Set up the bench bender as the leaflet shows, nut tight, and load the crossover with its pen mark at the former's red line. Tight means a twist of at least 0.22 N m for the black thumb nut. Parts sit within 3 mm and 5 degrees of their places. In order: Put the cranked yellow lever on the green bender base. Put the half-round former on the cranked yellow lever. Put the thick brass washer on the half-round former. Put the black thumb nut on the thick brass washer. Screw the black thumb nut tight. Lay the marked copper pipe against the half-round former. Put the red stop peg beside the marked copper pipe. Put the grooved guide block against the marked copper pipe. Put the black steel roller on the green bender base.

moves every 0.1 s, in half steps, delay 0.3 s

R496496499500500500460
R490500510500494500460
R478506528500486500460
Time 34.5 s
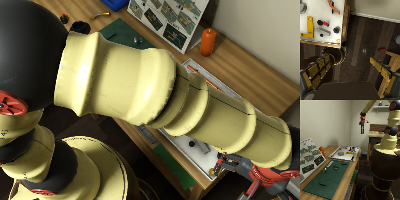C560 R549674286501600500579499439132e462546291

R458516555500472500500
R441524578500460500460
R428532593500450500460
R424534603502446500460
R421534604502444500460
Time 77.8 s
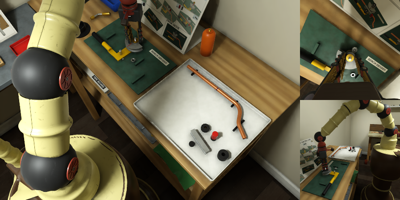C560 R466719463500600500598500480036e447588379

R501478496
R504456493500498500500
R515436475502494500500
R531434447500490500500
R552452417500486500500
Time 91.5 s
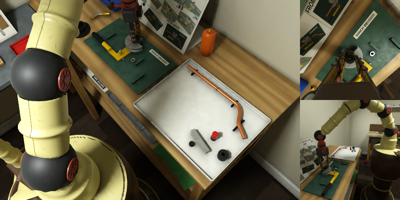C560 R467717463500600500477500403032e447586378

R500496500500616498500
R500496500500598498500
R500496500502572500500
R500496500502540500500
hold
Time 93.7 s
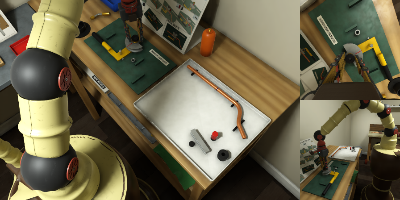C560 R466717463500600500405500468038e447587379

R500496498500382500500
R499496496500382502500
R501496496500382502500
R500496498502384502500
R500496498502384500500
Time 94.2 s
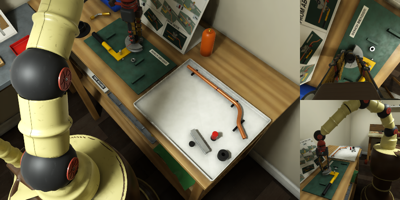C560 R466717463500600500477500403041e447587379

R501496496500382500500
R501496496500382500500
R500496498500382502500
R500496498500384502500
R500496498502384500500
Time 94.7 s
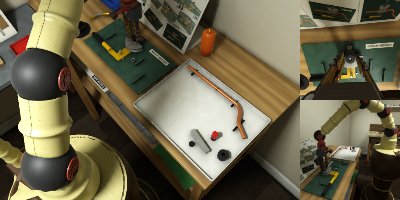C560 R466717463500600500571500430042e447587379

R499496496502384500500
R499496496500382500500
R501496496500382500500
R500496498500382502500
R500496498500384502500
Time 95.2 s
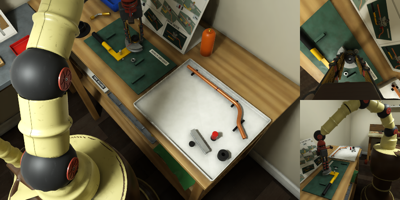C560 R466717463500600500597500524041e447587378

R500496498502384500500
R501496496502384500500
R499496496502382500500
R500496498500382502500
R500496498500382502500
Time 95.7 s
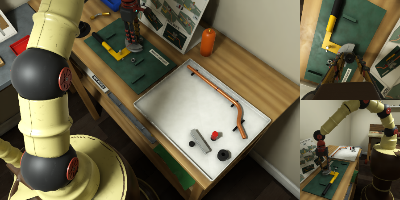C560 R466717463500600500530500595042e447587379

R500496498500388500500
R501496496502406500500
R499496496502430500500
R501496496500462500500
R501496496500486500500
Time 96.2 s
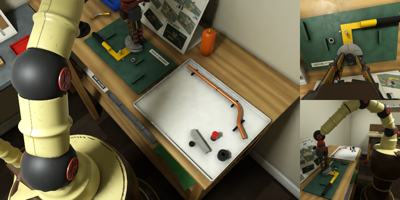C560 R466717463500600500435500576041e447587379

R500496498
hold
hold
hold
hold
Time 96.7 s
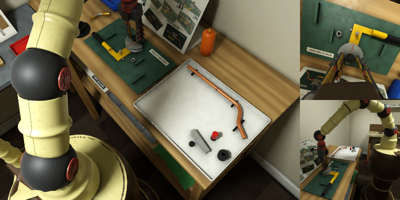C560 R466717463500600500414500551042e447587379

R499496496
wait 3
R500494498500518500487
R500494498500540500500
R500496498500574500500
R501498496500600500500
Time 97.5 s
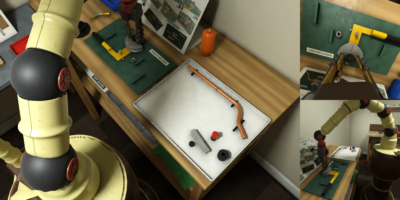C560 R466717463500600500414500552042e447587378

R501496496500614498500
R501496496500616498500
R498496498500616500500
R498496498500618500500
R498496498500618500500
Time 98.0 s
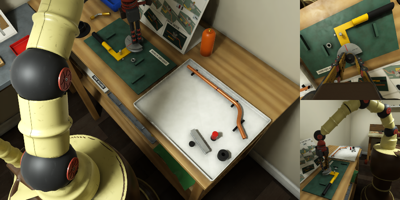C560 R466717463500600500473500596033e447587378

R498496498500618500500
R498496498500616500500
R498496498500616500500
R498496498500618500500
R498496498500618500500
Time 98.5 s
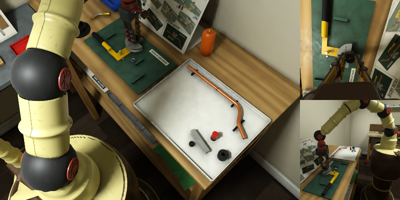C560 R466717463500600500568500573033e447587378

R498496498500618500500
R498496498500618498500
R498496498500618498500
R498496498500616498500
R500496498500616500500
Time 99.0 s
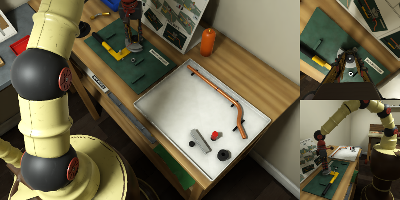C560 R466717463500600500598500480033e447587379

R500496498500618500500
R500496498500618500500
R500496498500618498500
R500496498500618498500
R500496498500618498500
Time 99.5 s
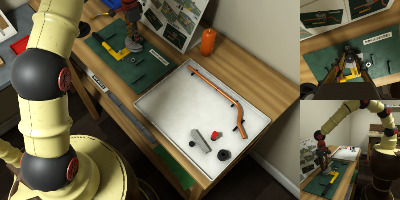C560 R466717463499600500524500403033e447587379

R500496498500616500500
R500496498500616500500
R500496498500618500500
R500496498500614500500
R500496498500594500500
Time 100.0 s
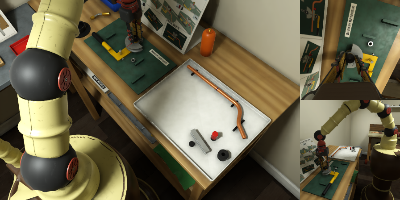C560 R466717463500600500430500429033e447587378

R500496498500570500500
R498496498500540500500
hold
hold
hold
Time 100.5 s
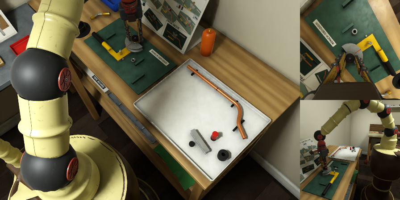C560 R466717463500600500400500491033e447587379

R500496498500480500515
R500496498500458500509
R500496498500426500500
R500496498500400500500
R500496498502386500500
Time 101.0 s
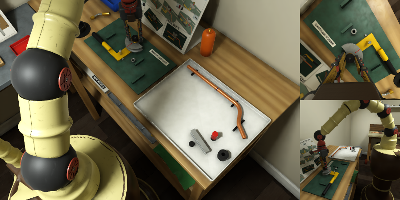C560 R466717463500600500401500486033e447587379

R501496496502384502500
R501496494500384502500
R501496496500382500500
R499496496500382500500
R499496496500382502500
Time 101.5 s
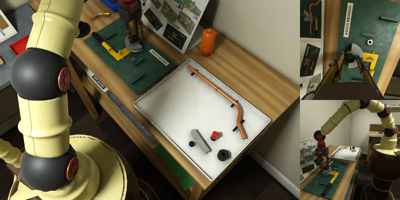C560 R466717463500600500448500415042e447587379

R501496496500384502500
R500496498502384502500
R500496498502384500500
R501496496500382500500
R501496496500382500500
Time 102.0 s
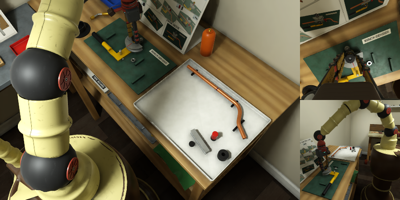C560 R466717463500600500546500411042e447587379

R500496498500382500500
R500496498502384502500
R498496498500384502500
R501496496500384500500
R500496498502382500500
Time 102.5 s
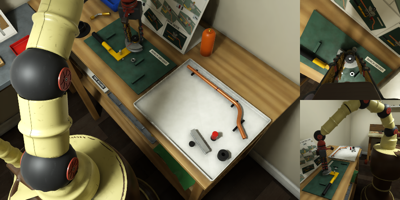C560 R466717463500600500600500493042e447587379

R501496496502382500500
R501496496500382500500
R499496496500384500500
R498496498500384502500
R500496498500384502500
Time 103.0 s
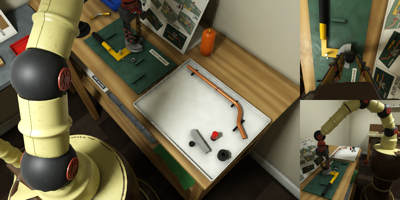C560 R466717463500600500558500582042e447587378

R500496498502382500500
R501496496502382500500
R499496496502386502500
R501496496500406502500
R500496498500430500500
